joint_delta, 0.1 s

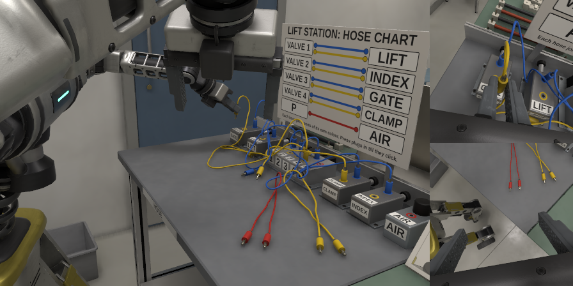R joints 134 68 -100 111 134 -85 -24, 358 -206 318, 10 51 -85, 96 -28 -5, 100. L joints 98 89 -104 109 45 -52 -115, 498 506 128, 71 32 -63, 44 -90 4, 12. Torso joints 386. Base. Camera 287 -673 431, 12 94 -33, 99 -12 0

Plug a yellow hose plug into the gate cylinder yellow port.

L453504472465328598600488 B500500500
